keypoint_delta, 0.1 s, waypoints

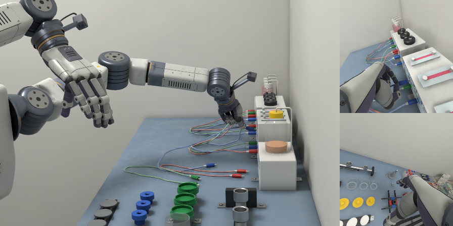R -175 269 1056, 0 100 0, 78 0 -62, 96, tips 15 -12 123, 21 106 124, 4 106 125, -13 107 122, -28 104 102. L 218 528 1783, 36 93 -5, -3 -4 -100, 0, tips 16 -37 106, 19 -53 108, 6 -44 66, -10 -42 59, -22 -41 54. Base. Camera 614, -1 25 97, 100 5 0

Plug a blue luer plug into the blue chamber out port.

R502501500499499500499499500 L504502498500499500500499500t502496498i500504499m500500501r500500500l500500500 B500500500
